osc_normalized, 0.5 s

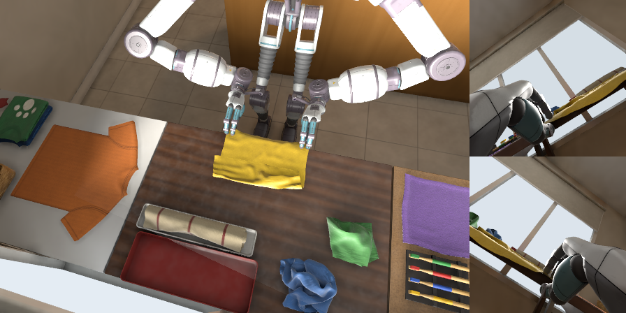R 506 -125 777, 85 0 -53, 53 1 85, 21, tips 21 38 153, 30 79 155, 5 79 155. L 503 170 779, 85 1 -53, -53 0 -85, 11, tips 21 -45 153, 30 -76 155, 6 -77 154. Base. Camera 1102 118 1812, -42 -17 -89, -26 96 -7

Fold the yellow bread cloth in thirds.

[-0.004, 0.002, 0.063, 0.000, 0.000, 0.000, 0.95, 0.003, 0.057, 0.000, 0.000, -0.057, -0.002, 0.007, -0.063, -0.001, -0.006, 0.000, 0.066, 0.001, 0.009, -0.001, 1.00, 0.020, -0.162, -0.062, -0.007, 0.108, -0.040, 0.006, 0.056, -0.020, 0.000, 0.000, 0.000]
